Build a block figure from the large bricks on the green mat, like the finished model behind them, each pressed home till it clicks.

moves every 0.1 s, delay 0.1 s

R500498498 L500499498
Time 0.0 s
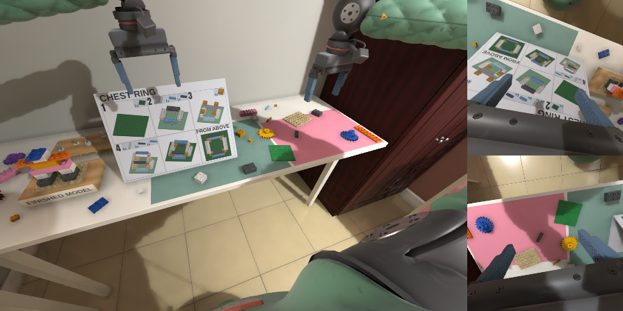C543 R573564389500600500409500459110e673517311 L448548366500600500409500460110e346511293 E476543

R500497498 L499498498
R500495498e498494504 L499495499e502499504
R500491498e498491504 L499491499e502495504
R500487498e498486504 L500487499e503491504
R500484498e497484504 L500485498e503488504
R500481498e497480504 L500481498e503484504
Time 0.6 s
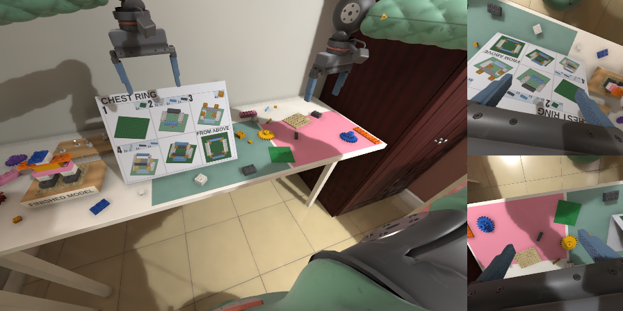C544 R573564389500600500409500459110e673517311 L448548366500600500409500460110e346511293 E476543

R500478498e498477504 L499478498e502482504
R500474498e497474504 L499475499e502480504
R500472498e497473503 L499472499e503479504
R500473499e497474503 L500473498e503479504
R500475498e497476504 L500475498e503481504
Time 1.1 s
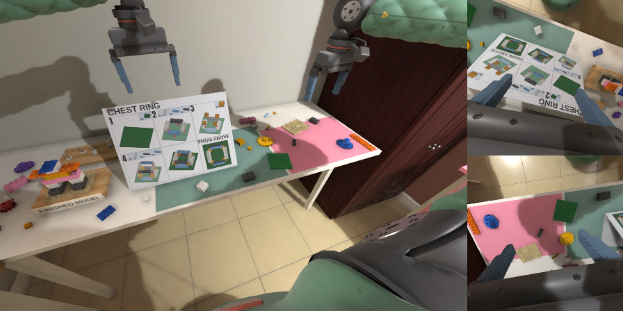C544 R573563389500600500409500459110e672516311 L448547366500600500409500460110e346511293 E476543

R500477498e497476504 L500477499e503482504
R500479498e498477504 L500479499e502483504
R500478499e498477504 L499479498e502482504
R500477498e498476504 L499477498e502481504
R500477498e498476504 L499477498e503481504
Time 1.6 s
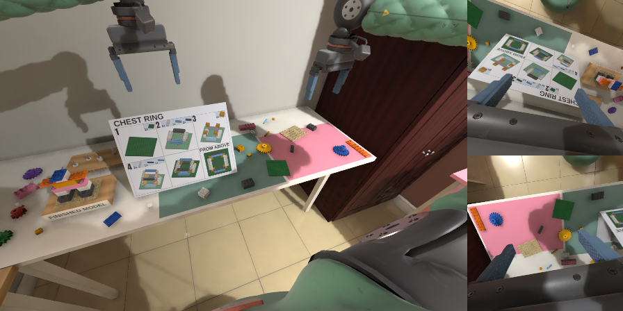C544 R573563389500600500409500459110e672516311 L448546366500600500409500460110e346510293 E476543

R500477498e497476504 L500478499e503481505
R500477498e497476504 L500477499e503481504
R500477498e497476503 L500477498e503482504
R500479498e497478504 L499480498e502484504
R500479498e498478504 L499480498e502484505
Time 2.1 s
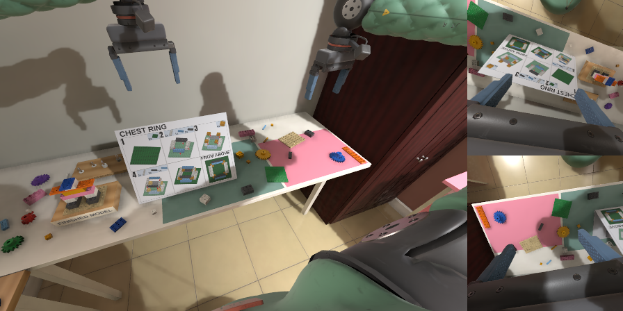C543 R573562388500600500409500459110e672515310 L448545366500600500409500460110e347510293 E476543

R500477498e498476504 L499478498e502482505
R500476498e498474504 L500476498e503480505
R500475498e497474504 L500475498e503479504
R500477498e497476504 L499477498e503481504
R500477498e497476504 L499477499e503482504
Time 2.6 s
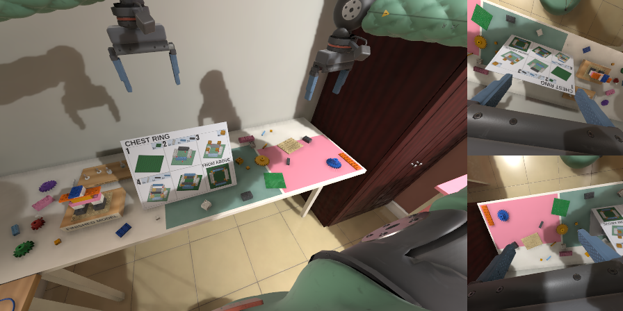C543 R573563388500600500409500459110e672516310 L448546366500600500409500460110e346510293 E476543

R500478498e497477504 L499479499e503483505
R500480498e498478504 L500481498e503483505
R500479498e498477504 L500479498e503482505
R500477497e497475504 L499477498e503481505
R500475497e497474503 L499475498e503480504
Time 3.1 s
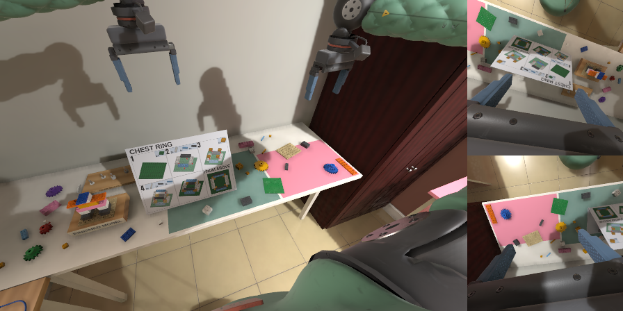C544 R573563388500600500409500459110e672516310 L448546366500600500409500460110e346510293 E476543

R500478497e497476504 L499479498e503483505
R500480498e497477504 L499480498e503484505
R500480499e497477504 L499480499e503483505
R500478498e497477504 L500478499e503482505
R500479497e498478504 L500479498e503483505
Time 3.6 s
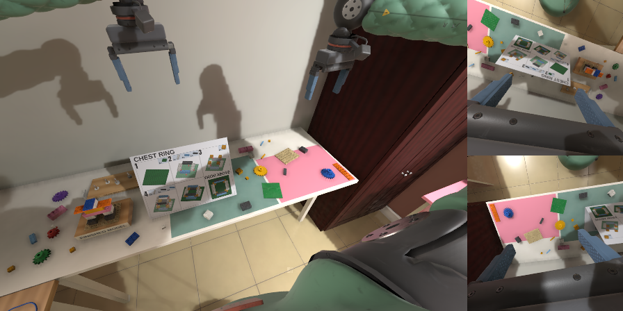C543 R573562388500600500409500459110e672516310 L448546366500600500409500460110e346510292 E476543

R501478497e497476504 L500478498e503483505
R500477498e497476504 L499478498e503482505
R500477498e497476505 L499478498e503482505
R500478498e497476505 L499478498e503482505
R500478498e497475504 L499478498e503482505
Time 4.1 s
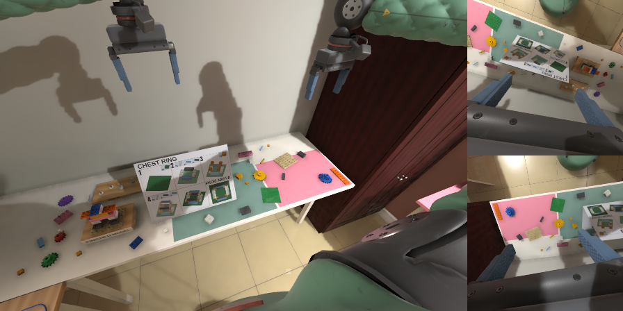C544 R573562388500600500409500459110e672516310 L448546366500600500409500460110e346510292 E476543

R500479497e497476504 L499479498e503483505
R500479497e497477505 L500480498e503483505
R500482498e498478505 L500482498e503484505
R500486498e497482505 L499486498e502487505
R500490497e497487505 L499490498e502493505
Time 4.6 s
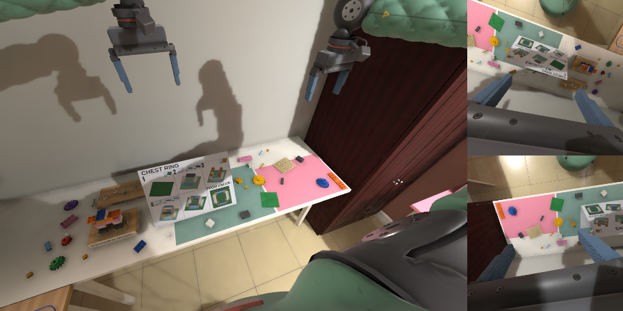C543 R573563388500600500409500459110e673516310 L448547366500600500409500460110e346511292 E476543

R500494497 Le503498505
hold
hold
hold
hold
B501499497
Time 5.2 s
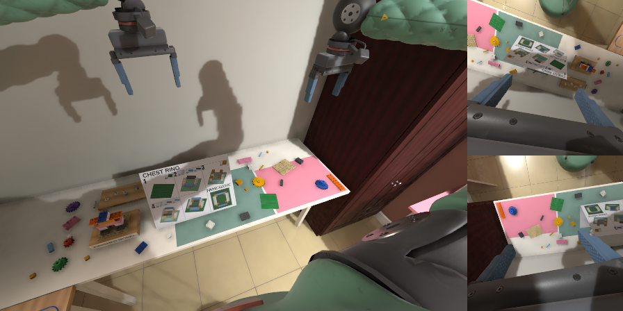C544 R573564388500600500409500459110e673517310 L448548366500600500409500460110e346511292 E476543

B502497488
B504493474
B506490460
B509487449
B510484438
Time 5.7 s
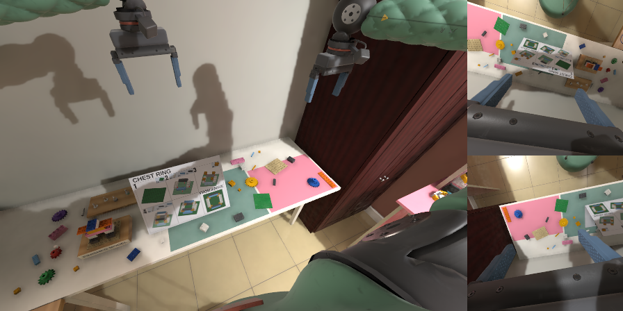C543 R574564389500600500409500459110e677518308 L449548366500600500409500460110e350511298 E476543

B511481430
B512480425
B513479422
B512479421
B511480424
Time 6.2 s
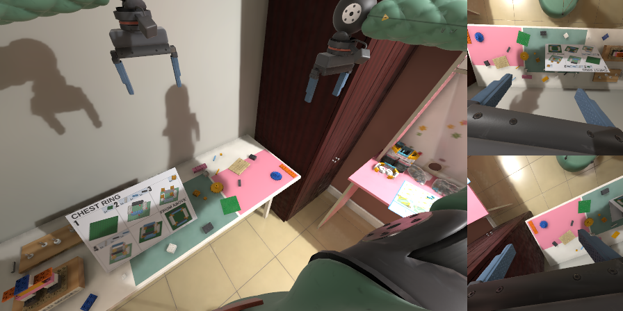C544 R573565388500600500409500459110e673518309 L448548365500600500409500460110e346511292 E476543

B511482432
B510484440
B508487451
B506490462
B504494476
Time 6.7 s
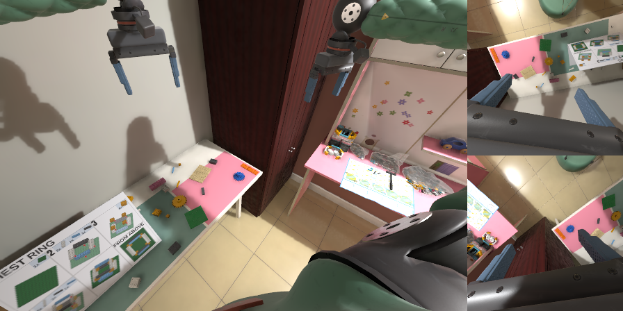C544 R572564387500600500409500459110e673517308 L447548365500600500409500460110e346511293 E476543

B501498490
hold
hold
hold
hold
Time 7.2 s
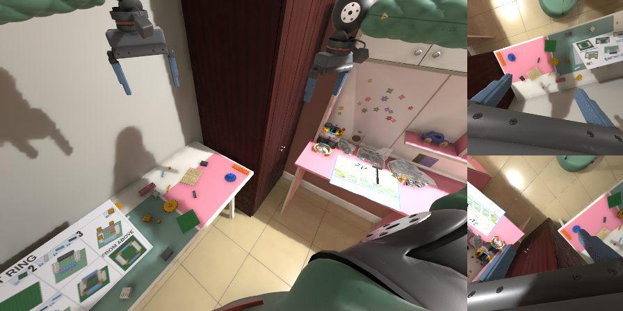C543 R572564388500600500409500459110e673516310 L447548365500600500409500460110e345511292 E476543

hold
hold
hold
hold
hold
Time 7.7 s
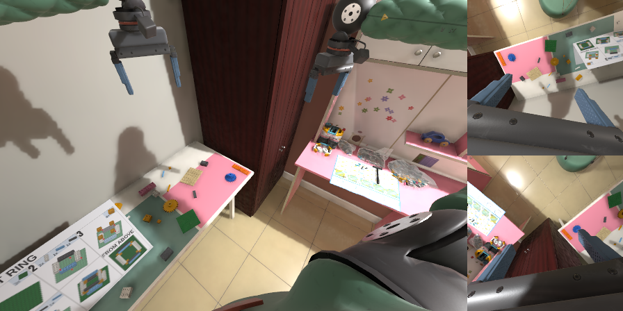C544 R573565388500600500409500459110e672517310 L448548366500600500409500460110e346511292 E476543

E511504
E536515
E568528
E593539
R501499498 E599541
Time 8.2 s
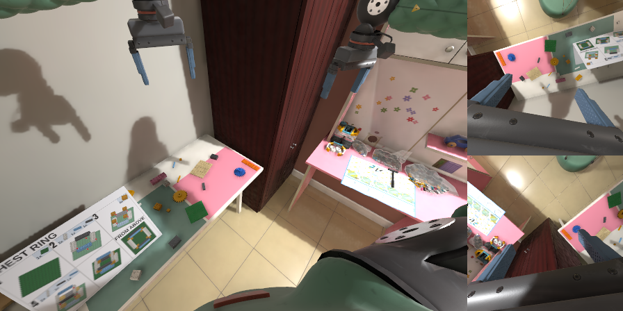C546 R590563380500600500405500469110e681516291 L463547371500600500405500470110e354510310 E483546

L499499498 E582534
hold
hold
hold
hold
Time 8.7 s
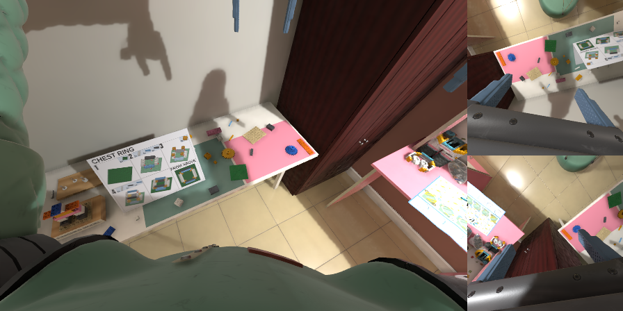C555 R639561338500600500400500507110e690514222 L518544377500600500400500508110e394507361 E505555

hold
hold
hold
L496505497500497500460
L493514495500493500460
R498498498 L489530492500488500460
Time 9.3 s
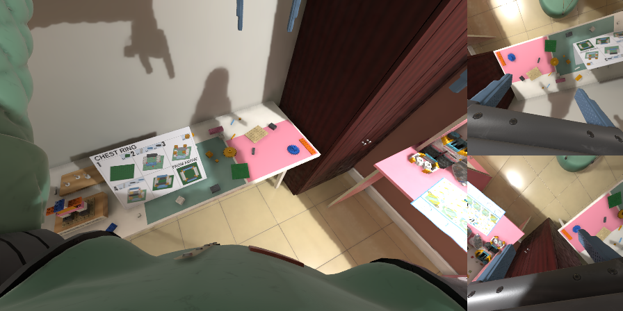C555 R640561336500600500400500508110e690514220 L519546377500600500400500506110e393508362 E505555

L485543489500482500460
L483553487500479500462e486521501
L482557485500476499500e485522500
L482558485500476499500e486524500
L482558485500476500500
